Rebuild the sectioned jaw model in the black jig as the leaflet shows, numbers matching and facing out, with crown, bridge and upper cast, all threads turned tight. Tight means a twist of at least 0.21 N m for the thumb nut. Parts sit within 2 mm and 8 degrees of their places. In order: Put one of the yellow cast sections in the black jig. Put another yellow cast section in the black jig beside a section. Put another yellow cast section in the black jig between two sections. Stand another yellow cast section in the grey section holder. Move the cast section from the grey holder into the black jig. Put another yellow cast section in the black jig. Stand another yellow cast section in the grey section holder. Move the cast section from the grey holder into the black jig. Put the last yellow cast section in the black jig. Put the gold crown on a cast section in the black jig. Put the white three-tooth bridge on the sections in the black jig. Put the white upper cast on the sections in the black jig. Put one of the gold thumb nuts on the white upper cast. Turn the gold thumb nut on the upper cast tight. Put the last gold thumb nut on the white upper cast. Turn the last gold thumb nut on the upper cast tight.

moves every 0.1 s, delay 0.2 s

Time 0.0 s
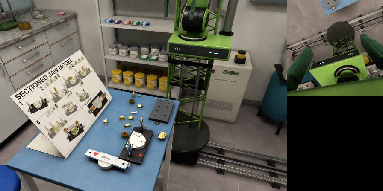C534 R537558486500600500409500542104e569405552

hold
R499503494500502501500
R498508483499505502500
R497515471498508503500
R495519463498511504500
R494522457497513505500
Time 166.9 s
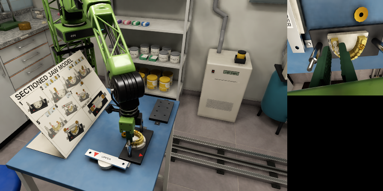C534 R485649390500600500515500599021e443531481

R462491479500510500510
R460492478500510500500
R462492479500510500505
R470493484500508500500
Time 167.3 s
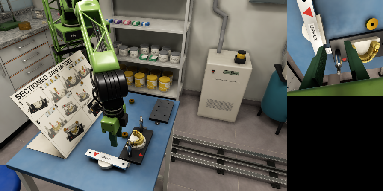C534 R471644382500600500527500596039e435528478

R478496488500506500500
R489498493
hold
hold
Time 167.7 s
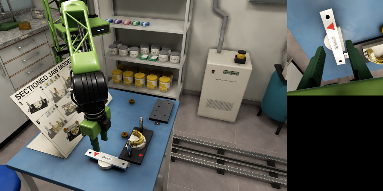C534 R460642376500600500537500593043e426529475

hold
R503509499
R506518498
R508526496
R508526496
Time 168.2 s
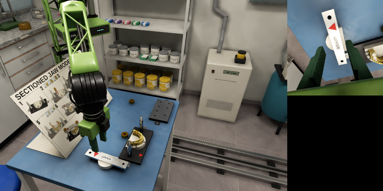C534 R460643375500600500537500593043e426531474

R507523497
R505519497
R503516499
R502514500500500500490
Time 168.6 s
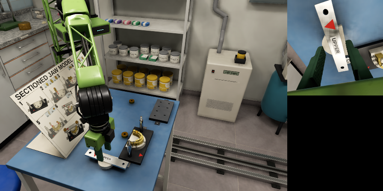C534 R463653374500600500537500593043e429541472

R501509500
R500504499
R500501500
hold
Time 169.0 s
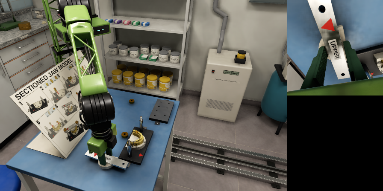C534 R464659373500600500537500593033e429546472

hold
R500501500500500500490
R500501500500500500490
R500501500500500500470
hold
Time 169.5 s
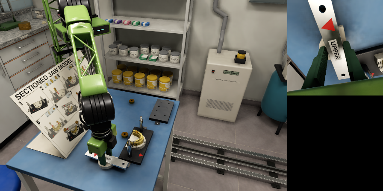C534 R464659373500600500537500593030e429546472

hold
hold
hold
hold
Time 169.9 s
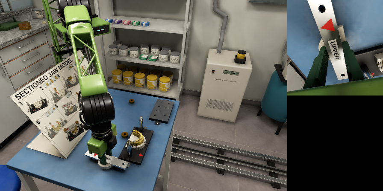C534 R464659373500600500537500593029e429546472

R500490500
R500479500
R500469501500499500500
R501467502500497500500
R503469502500491500500
R504470503500484500500
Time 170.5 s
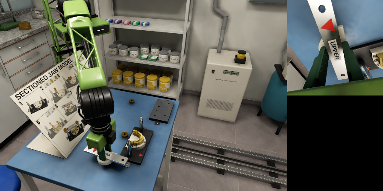C534 R464652374500600500537500593029e429541473

R504470503500481500500
R505466503500481500500
R505465504500481500500
R506466504500481500500
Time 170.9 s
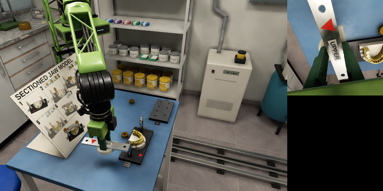C534 R465639375500600500517500598029e429531475

R506469505501481500500
R506471505501481500500
R507475506500481500500
R509478508500482500500
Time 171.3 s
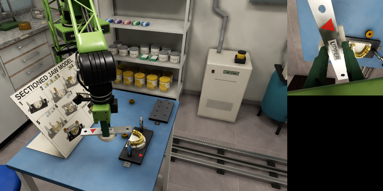C534 R468625376500600500489500599029e430522478

R513479511500482500500
R517482514500481500500
R521487518500481500500
R523494519500481500500
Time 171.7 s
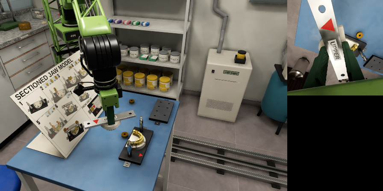C534 R472615380500600500462500592029e432515482

R521504518501481500500
R520510516501481500500
R517514514500481500500
R514518511500481500500
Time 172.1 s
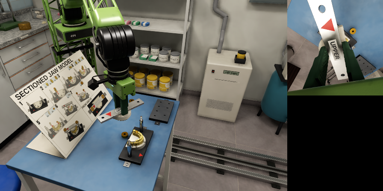C534 R481613387500600500437500577029e437510487

R510523510500482500500
R509527508500482500500
R508527507500481500500
R507527505500482500500
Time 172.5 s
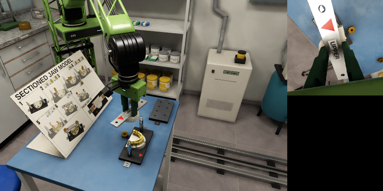C534 R487621393500600500418500557029e441511488

R504523504500486500500
R503519503500491499500
R502518502
R501518501500499500500
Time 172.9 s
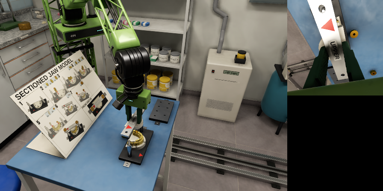C534 R490632395500600500406499534029e444516487

R500512500
R500503500
hold
hold
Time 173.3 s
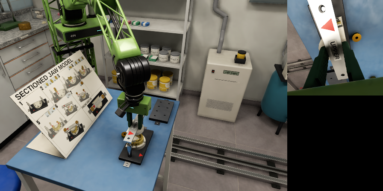C534 R491639396500600500405500531029e445520486

R500502500
R500504501
R501506500
R501505500
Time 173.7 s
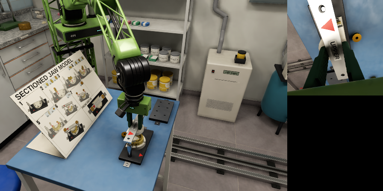C534 R491639396500600500405500531029e445520486

R500503500
hold
hold
hold
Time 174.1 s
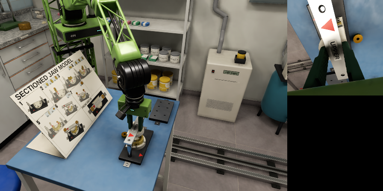C534 R491642396500600500405500531029e446522486

R500502500
R500505500
R500507500
R500507500
R500506500
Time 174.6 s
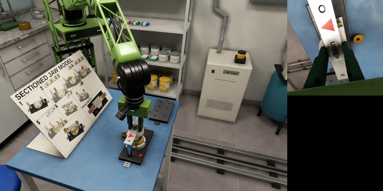C534 R491643396500600500405500531029e446522485

R500505500
hold
R500499501500500500510
R500499500500500500508
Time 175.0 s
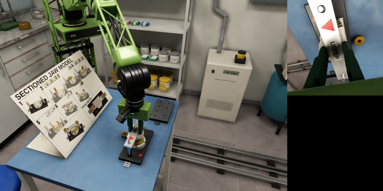C534 R491646395500600500405500531029e446524485

hold
hold
hold
hold
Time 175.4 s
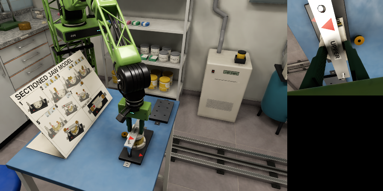C534 R491645396500600500405500531037e446524485

R500490500
R500481502
R499476511500496500500
R498479521500491500500
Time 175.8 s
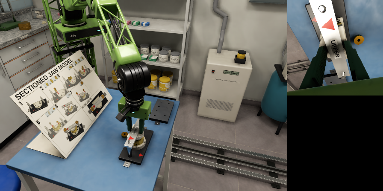C534 R491643396500600500405500531037e446523485

R497480533500487500500
R496483542500485500500
R496488544500484500500
R496493542500484501500
